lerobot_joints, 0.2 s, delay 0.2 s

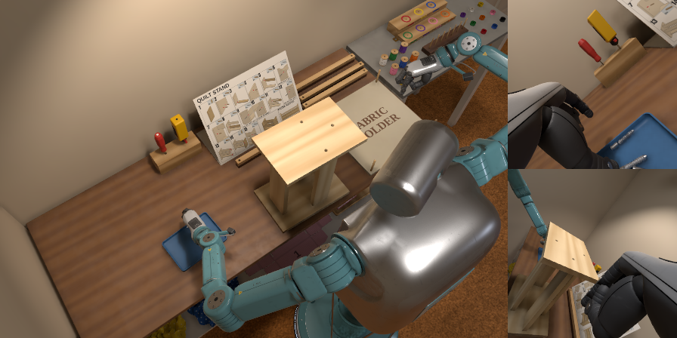R joints 44 98 -30 110 -35 63 130, 361 -335 1264, 7 33 -94, 47 82 33, 0, tips 21 44 80, 17 48 125, 6 44 75. L joints 32 59 -63 85 -14 -27 91, 530 400 888, 36 3 -93, -93 -7 -36, 49, tips 15 -3 124, 15 -90 125, 6 -43 74. Torso joints 426. Base. Camera -163 575 2397, 43 -28 -86, -57 -82 -2
{"right_j1.pos": 44.4, "right_j2.pos": 97.8, "right_j3.pos": -30.0, "right_j4.pos": 110.0, "right_j5.pos": -35.3, "right_j6.pos": 63.4, "right_j7.pos": 129.6, "right_grip.pos": 0, "right_thumb_x.pos": 21.0, "right_thumb_y.pos": 44.2, "right_thumb_z.pos": 80.4, "right_index_x.pos": 17.1, "right_index_y.pos": 48.4, "right_index_z.pos": 124.6, "right_middle_x.pos": 5.8, "right_middle_y.pos": 43.7, "right_middle_z.pos": 74.6, "left_j1.pos": 32.4, "left_j2.pos": 58.6, "left_j3.pos": -63.3, "left_j4.pos": 85.2, "left_j5.pos": -13.8, "left_j6.pos": -27.0, "left_j7.pos": 91.2, "left_grip.pos": 51, "left_thumb_x.pos": 14.6, "left_thumb_y.pos": -3.0, "left_thumb_z.pos": 124.2, "left_index_x.pos": 14.9, "left_index_y.pos": -90.2, "left_index_z.pos": 125.5, "left_middle_x.pos": 6.2, "left_middle_y.pos": -43.3, "left_middle_z.pos": 73.9, "t1.pos": 426.4, "forward.pos": 0.0, "left.pos": 0.0, "turn_left.pos": 0.0}

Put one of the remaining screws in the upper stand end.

{"right_j1.pos": 44.4, "right_j2.pos": 97.8, "right_j3.pos": -30.0, "right_j4.pos": 109.9, "right_j5.pos": -35.3, "right_j6.pos": 63.4, "right_j7.pos": 129.6, "right_grip.pos": 0, "right_thumb_x.pos": 21.4, "right_thumb_y.pos": 44.2, "right_thumb_z.pos": 81.3, "right_index_x.pos": 16.9, "right_index_y.pos": 48.4, "right_index_z.pos": 124.6, "right_middle_x.pos": 6.2, "right_middle_y.pos": 43.7, "right_middle_z.pos": 74.9, "left_j1.pos": 51.1, "left_j2.pos": 59.6, "left_j3.pos": -82.1, "left_j4.pos": 80.9, "left_j5.pos": 20.5, "left_j6.pos": -25.7, "left_j7.pos": 68.6, "left_grip.pos": 51, "left_thumb_x.pos": 14.5, "left_thumb_y.pos": -2.9, "left_thumb_z.pos": 124.3, "left_index_x.pos": 14.9, "left_index_y.pos": -90.4, "left_index_z.pos": 125.5, "left_middle_x.pos": 6.2, "left_middle_y.pos": -43.3, "left_middle_z.pos": 74.0, "t1.pos": 426.5, "forward.pos": 0.1, "left.pos": 0.0, "turn_left.pos": 0.0}
